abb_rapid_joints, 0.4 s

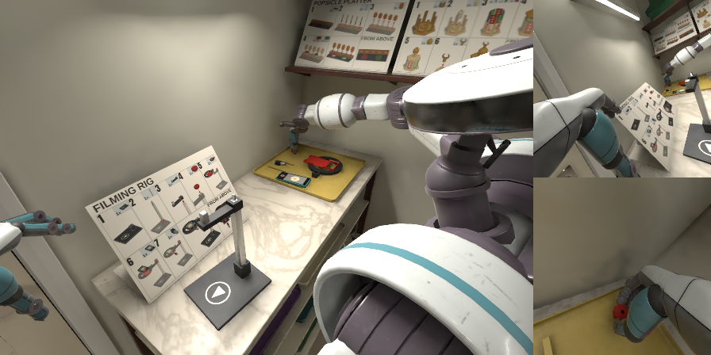R joints 126 40 -119 59 71 -54 70, 986 -481 909, 1 0 -100, 78 -63 1, 27, tips 22 35 152, 34 83 154, 9 83 154. L joints 30 54 47 113 102 -87 -17, 529 528 1160, 30 -39 -87, -76 45 -46, 119, tips 21 14 152, 30 -130 154, 6 -130 154. Torso joints 418. Base. Camera 51 406 1524, 68 -51 -53, -61 -79 -3
T_ROB_R: MoveAbsJ [126.2,40.3,-118.9,58.8,71.4,-54.0,70.5], vmax, fine, tool0;
T_ROB_R: g_MoveTo 27.2;
T_ROB_R: Set_thumb [21.9,35.2,152.4];
T_ROB_R: Set_index [33.5,82.7,153.8];
T_ROB_R: Set_middle [9.2,82.8,154.1];
T_ROB_L: MoveAbsJ [30.2,54.2,46.9,112.6,102.5,-87.3,-16.9], vmax, fine, tool0;
T_ROB_L: g_MoveTo 119.0;
T_ROB_L: Set_thumb [21.4,13.5,151.9];
T_ROB_L: Set_index [29.9,-129.6,153.6];
T_ROB_L: Set_middle [5.8,-130.1,154.5];
Set_torso [417.9];
Set_base [0.0,0.0,0.0];

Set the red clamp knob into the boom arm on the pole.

T_ROB_R: MoveAbsJ [128.4,40.6,-119.5,59.5,72.6,-55.2,69.6], vmax, fine, tool0;
T_ROB_R: g_MoveTo 12.4;
T_ROB_R: Set_thumb [21.8,45.6,150.6];
T_ROB_R: Set_index [32.4,77.0,153.1];
T_ROB_R: Set_middle [8.2,75.1,152.3];
T_ROB_L: Set_index [29.9,-129.5,153.6];
